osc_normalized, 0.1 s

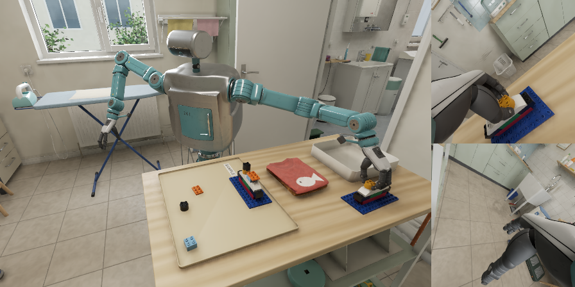R 322 -467 -4, 0 0 -100, 100 0 0, 96, tips 15 -12 123, 21 106 124, 4 106 125. L 316 797 85, 1 1 -100, -68 -73 -1, 24, tips 15 -26 124, 21 -65 125, 4 -65 125. Base. Camera 1133 554 604, -80 -36 -47, -40 92 -1

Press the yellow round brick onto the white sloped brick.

[0.000, 0.000, 0.000, 0.000, 0.000, 0.000, -1.00, 0.000, 0.000, 0.000, 0.000, 0.000, 0.000, 0.000, 0.000, 0.000, 0.000, -0.001, -0.020, 0.000, 0.000, 0.000, 0.82, 0.000, 0.000, 0.000, 0.000, 0.000, 0.000, 0.000, 0.000, 0.000, 0.000, 0.000, 0.000]
